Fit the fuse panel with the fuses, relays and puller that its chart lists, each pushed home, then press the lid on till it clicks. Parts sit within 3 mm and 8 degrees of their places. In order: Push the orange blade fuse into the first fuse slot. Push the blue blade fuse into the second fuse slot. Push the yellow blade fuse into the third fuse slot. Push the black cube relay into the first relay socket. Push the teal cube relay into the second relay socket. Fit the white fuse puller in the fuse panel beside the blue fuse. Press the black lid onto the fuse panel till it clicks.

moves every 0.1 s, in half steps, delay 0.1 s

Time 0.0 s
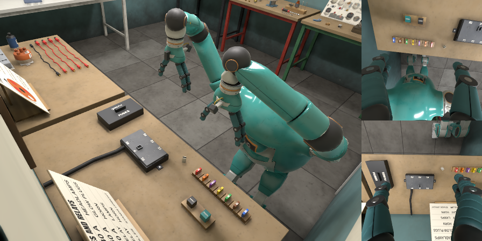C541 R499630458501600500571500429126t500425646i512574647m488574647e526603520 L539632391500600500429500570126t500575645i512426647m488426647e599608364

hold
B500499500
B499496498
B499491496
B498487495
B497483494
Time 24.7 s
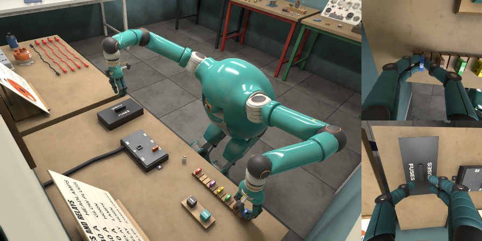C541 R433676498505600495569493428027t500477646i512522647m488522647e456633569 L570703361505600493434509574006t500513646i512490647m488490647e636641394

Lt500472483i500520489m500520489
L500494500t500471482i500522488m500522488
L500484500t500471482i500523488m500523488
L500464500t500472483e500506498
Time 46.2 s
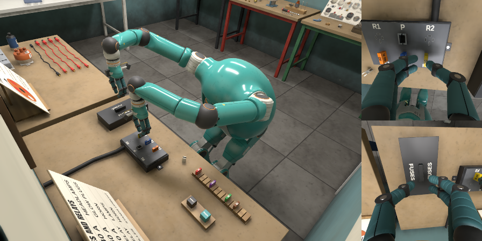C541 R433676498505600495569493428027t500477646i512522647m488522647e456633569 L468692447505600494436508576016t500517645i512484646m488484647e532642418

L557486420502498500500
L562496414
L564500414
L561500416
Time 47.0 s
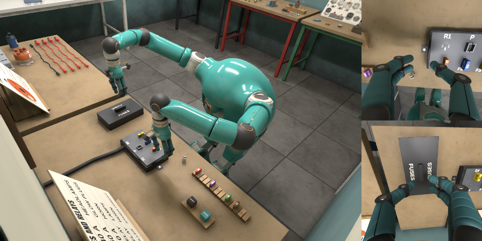C541 R433676498505600495569493428027t500477646i512522647m488522647e456633569 L495688410504600495435507575033t500526645i512475646m488475647e565642390

L561500416
L561500416
L562502414
L559500416502498500500
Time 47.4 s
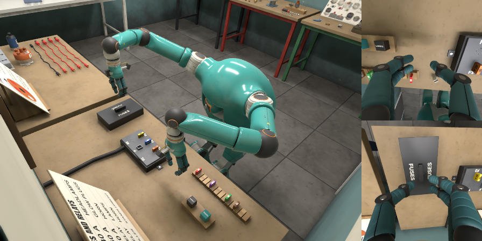C541 R433676498505600495569493428027t500477646i512522647m488522647e456633569 L509688391504600495434507575034t500526645i512475646m488475647e581642385

L557500422
L550500433
L538500448
L524500466
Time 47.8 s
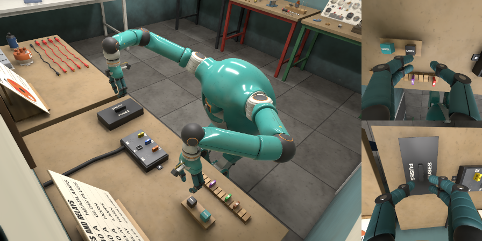C541 R433676498505600495569493428027t500477646i512522647m488522647e456633569 L519688376504600496433506574034t500526645i512475646m488475647e590643383

L514500481
hold
L502500498
L500500500
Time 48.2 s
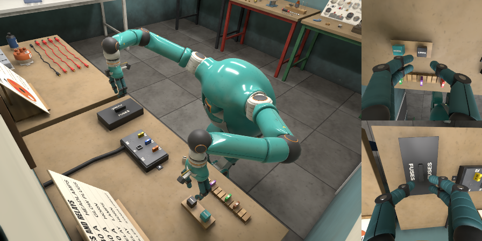C541 R433676498505600495569493428027t500477646i512522647m488522647e456633569 L523688371504600496434506574034t500526645i512475646m488475647e594643383

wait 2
L498510498
L496524496
L495542493e500508498
L495552491e500508498
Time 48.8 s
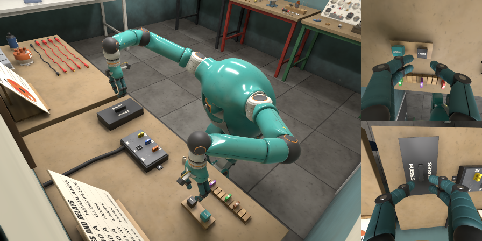C541 R433675498505600495569493428027t500477646i512522647m488522647e456633569 L523692371504600496434506575034t500526645i512475646m488475647e593645383

L497548494
L498538498
L500526500
L500518500
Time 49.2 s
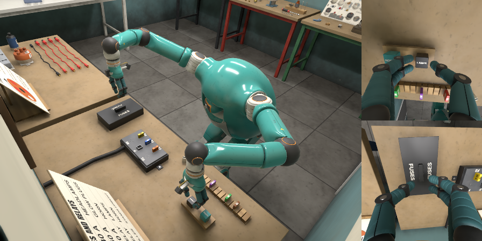C541 R433676498505600495569493428027t500477646i512522647m488522647e456633569 L522701370504600496434506575034t500526645i512475646m488475647e593647382

L500508500
hold
hold
Lt500497500i500504500m500504500
Lt500496500m500505500
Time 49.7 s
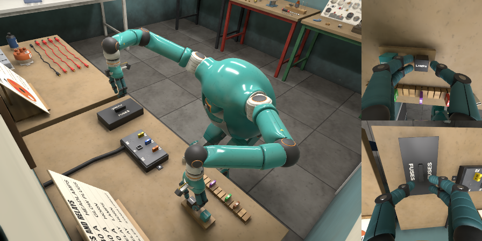C541 R433676498505600495569493428027t500477646i512522647m488522647e456633569 L522703370504600496434506575033t500526645i512475646m488475647e594647382

Li500504500m500505500
Lt500496500i500504500m500505500
Lt500501501i500504501m500505500
Lt500500501i500501500m500501499
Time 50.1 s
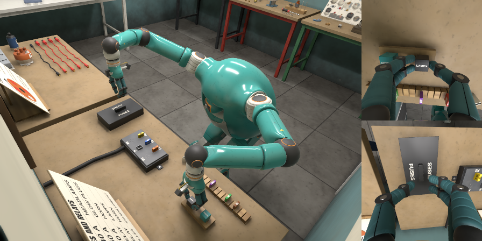C541 R433676498505600495569493428027t500477646i512522647m488522647e456633569 L522703370504600496434506575025t500523646i512480647m488480647e594647382

Lt500488496i500508497m500509497
L500502500t500475489i500516493m500517493
L500500500t500469484i500522490m500523490
L500490500m500523490
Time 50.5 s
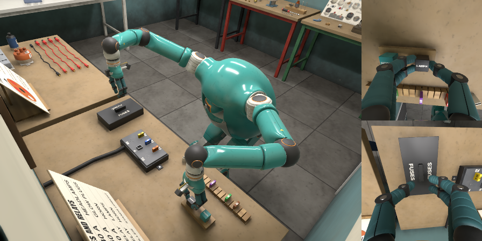C541 R433676498505600495569493428027t500477646i512522647m488522647e456633569 L522703370504600496434506575022t500520645i512481646m488481646e594647382

L500476500i500523490m500524490
L500456500
L498440504
L489436513
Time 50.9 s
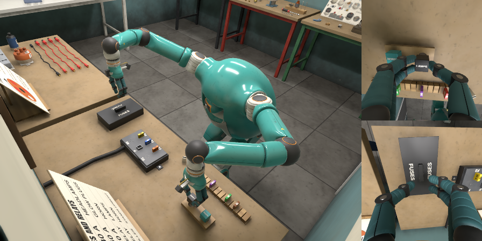C541 R433676498505600495569493428027t500477646i512522647m488522647e456633569 L522696370504600496434506574021t500520644i512481646m488481646e593646382

L479440524
L466450537
L454464549
L443478564e440484514
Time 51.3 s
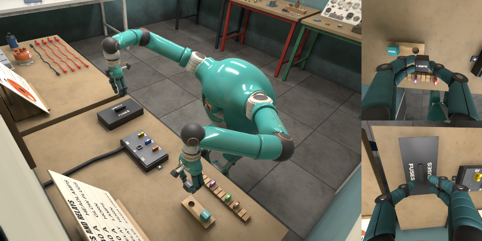C541 R433675498505600495569493428027t500477646i512522647m488522647e456633569 L516684376504600496433506574021t500520644i512481646m488481646e588642384

L434490573
L429496579
L429498579
L429500579
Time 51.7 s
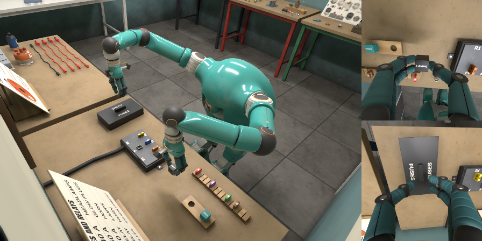C541 R433675498505600495569493428027t500477646i512522647m488522647e456633569 L502682392504600496434506574021t500520644i512481646m488481646e574640387

L429500579
L429500579
L431502577e427492546
L436510571
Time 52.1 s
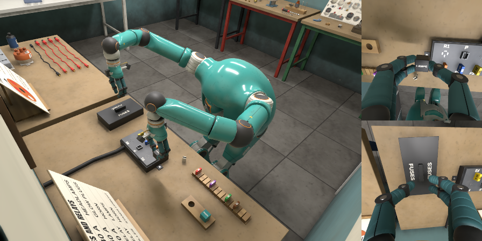C541 R433676498505600495569493428027t500477646i512522647m488522647e456633569 L484682411504600496433506574021t500520644i512481646m488481646e553639398

L447520561
L468534537
L484544516
L496536504
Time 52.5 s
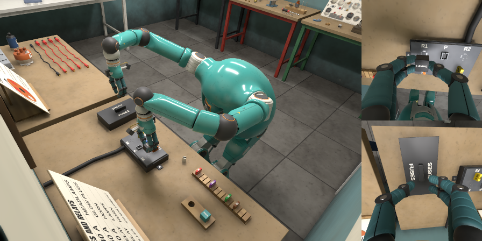C541 R433676498505600495569493428027t500477646i512522647m488522647e456633569 L476689420504600495433506574021t500520644i512481646m488481646e545642403

L498524502
L500512500
hold
hold
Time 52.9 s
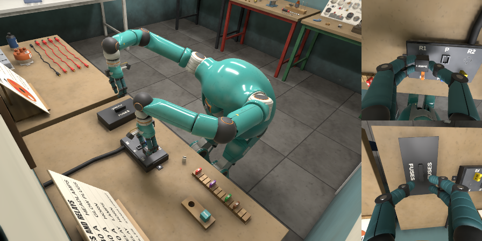C541 R433676498505600495569493428027t500477646i512522647m488522647e456633569 L476692421504600496434506574021t500520644i512481646m488481646e545644402

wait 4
L500504500500500498500
L500508498
L500510498500500498500
L500508500
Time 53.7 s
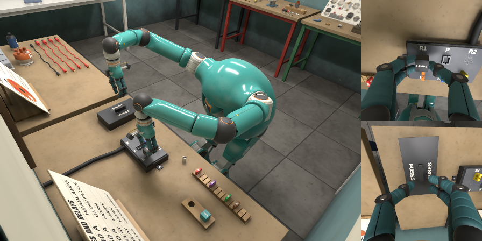C541 R433676498505600495569493428027t500477646i512522647m488522647e456633569 L476693420505600496434506575021t500520644i512481646m488481646e544644402

L500508500
L500510500
L500510500
L500510500
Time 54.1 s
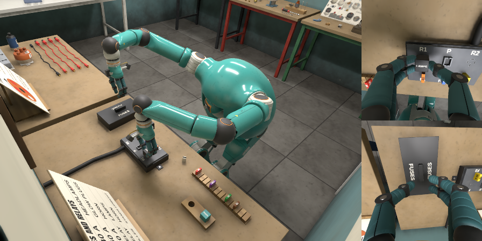C541 R433676498505600495569493428027t500477646i512522647m488522647e456633569 L476695420505600496434507574021t500520644i512481646m488481646e544645402

hold
hold
L500506500
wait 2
L500510500
L500516500
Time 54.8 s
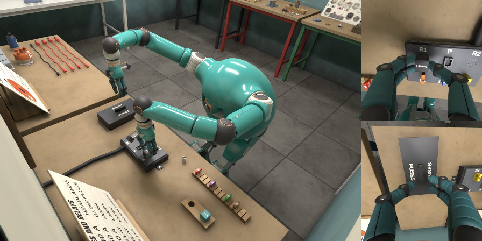C541 R433675498505600495569493428027t500477646i512522647m488522647e456633569 L476696420505600496434507574021t500520644i512481646m488481646e544646402

L500518500
L500520498
L500524498
L500528500
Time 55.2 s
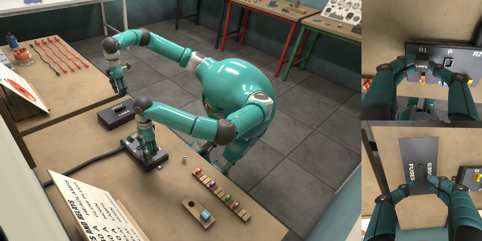C541 R433675498505600495569493428027t500477646i512522647m488522647e456633569 L476696420505600496434506574021t500519644i512481646m488481646e544646402

L500526500
L500522498
L500516498
L500508498
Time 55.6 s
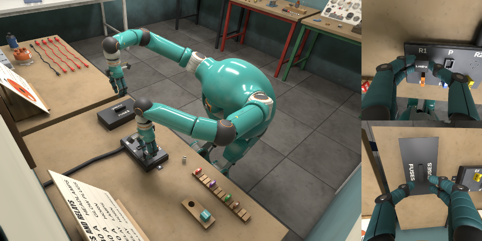C541 R433675498505600495569493428027t500477646i512522647m488522647e456633569 L476697421505600496434506574021t500519644i512481646m488481646e544647402

L500500498
L500494498
hold
L500494500
hold
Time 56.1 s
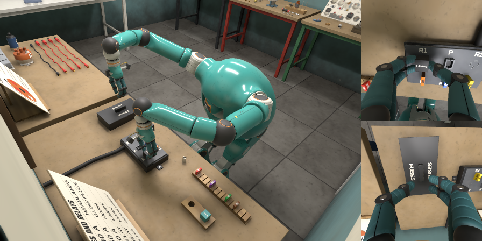C541 R433676498505600495569493428027t500477646i512522647m488522647e456633569 L476697420505600496434507574021t500520644i512481646m488481646e544646402

hold
L500500500
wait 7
Lt500479491i500517494m500518493
Lt500494498i500505499m500505499
Lt500501500i500499500m500499500
Lt500502500i500498500m500498500
Lt500502500i500497500m500497500
hold
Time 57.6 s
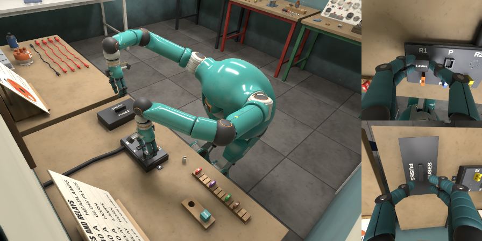C541 R433676498505600495569493428027t500477646i512522647m488522647e456633569 L476697420505600496434507574027t500523645i512478646m488479647e544646402

hold
Li500499500m500498500
L500498500t500501500i500499500
L502484498t500502501i500498500
L507468493m500499500
L520460478
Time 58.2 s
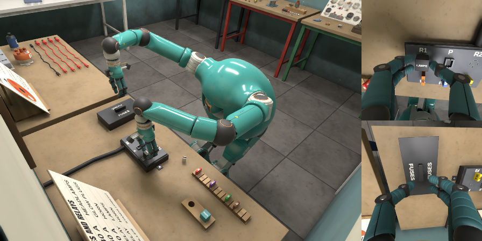C541 R433676498505600495569493428027t500477646i512522647m488522647e456633569 L476695420505600496434507574031t500525645i512476646m488476647e545645402

L536464462
L555476442
L566488429
L571496425
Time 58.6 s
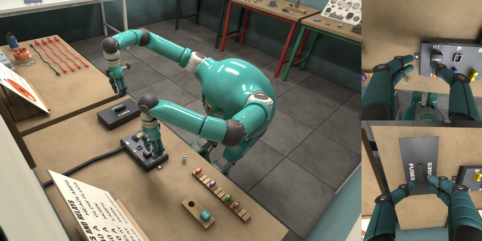C541 R433676498505600495569493428027t500477646i512522647m488522647e456633569 L486688410505600496434506574033t500525646i512475646m488476647e557643394

L571500425
L571500423500500500500
L571500423
L571500425e579496478
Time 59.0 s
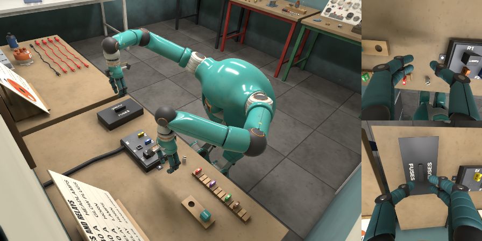C541 R433676498505600495569493428027t500477646i512522647m488522647e456633569 L501688393505600496433506574033t500525646i512475646m488476647e574644386

L571502425500500500500
L571500425
L571500423
L571500425
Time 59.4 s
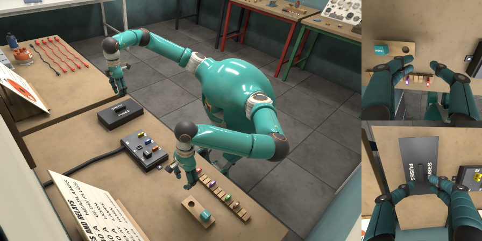C541 R433676498505600495569493428027t500477646i512522647m488522647e456633569 L517688377504600496434506575033t500525646i512475646m488476647e590643383

L568500427498500500500
L557500438
L546500451
L532500467500500500500
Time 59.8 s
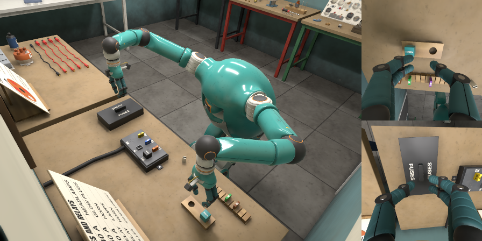C541 R433675498505600495569493428027t500477646i512522647m488522647e456633569 L530688363504600495434506575033t500525646i512475646m488476647e599644383

L518500480
L507500491
hold
hold
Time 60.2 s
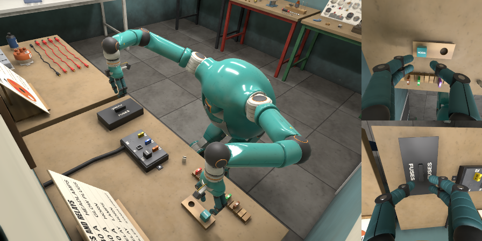C541 R433676498505600495569493428027t500477646i512522647m488522647e456633569 L535688358504600496434506575033t500525646i512475646m488476647e602644383

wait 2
L498510500
L496524496
L497542492
L497552492e500508498
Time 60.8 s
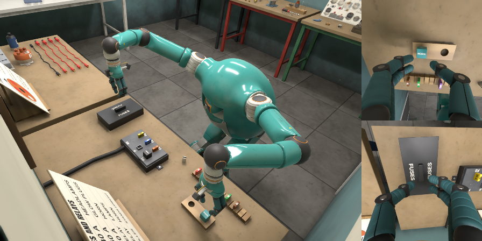C541 R433676498505600495569493428027t500477646i512522647m488522647e456633569 L534691357504600495434506575033t500525646i512475646m488476647e602645383

L497548494e500506498
L498536498e502508498
L500528500e502508498
L500520500e504502500
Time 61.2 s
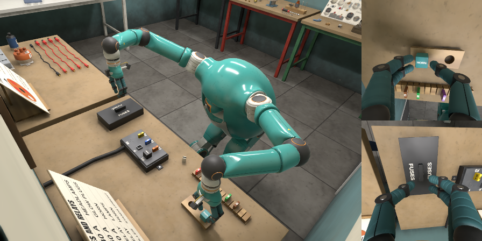C541 R433675498505600495569493428027t500477646i512522647m488522647e456633569 L534700357504600496434506575033t500525646i512475646m488476647e602647382

hold
L500502500
hold
hold
Lt500496500i500504500m500505500
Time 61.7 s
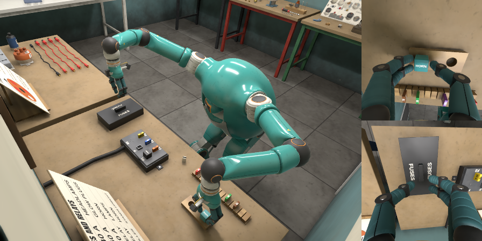C541 R433676498505600495569493428027t500477646i512522647m488522647e456633569 L534703357504600495434506575033t500525646i512475646m488476647e602647382

Lt500495500i500505500
Lt500495500m500505500
Li500505500m500506500
Lt500494498i500504499m500505498
Lt500482493i500513496m500514495
